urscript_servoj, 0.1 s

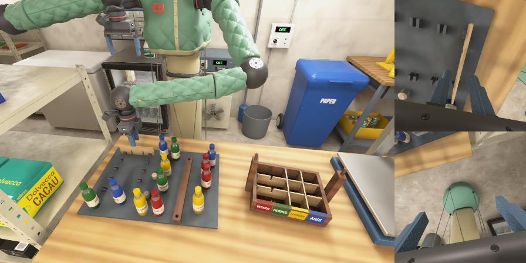R joints 79 43 -75 140 -90 101 -85, 488 -98 398, 0 0 -100, 0 -100 0, 110. L joints 63 26 -86 99 64 -86 -13, 707 -24 93, 0 0 -100, -100 -7 0, 30. Torso joints 918. Base. Camera 1276 360 643, -77 -14 -62, -18 98 -1
servoj([1.3787, 0.7573, -1.3105, 2.4375, -1.5725, 1.7608, -1.4804]) # right
rq_move(0) # right
servoj([1.0946, 0.4472, -1.5005, 1.7226, 1.1142, -1.4960, -0.2285]) # left
rq_move(186) # left
set_torso([0.918])
set_base([0.000, 0.000, 0.0000])

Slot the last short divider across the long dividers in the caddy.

servoj([1.0629, 0.4355, -1.5156, 1.6838, 1.0817, -1.4615, -0.2428]) # left
set_base([0.000, 0.000, 0.0001])
